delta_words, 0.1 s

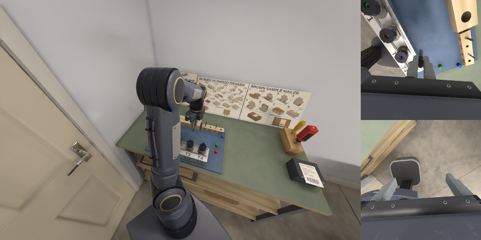R 502 401 -57, 0 100 0, 59 0 -80, 110. L 81 533 491, 0 100 1, 74 -1 67, 11. Base. Head 54 45. Camera 1597, 0 71 71, 100 0 0

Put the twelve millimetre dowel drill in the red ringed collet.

R right 0 tipaway 0 L left 50 up 9 near 24 tipnear 1 ccw 23 close 10 B500500500 E499500
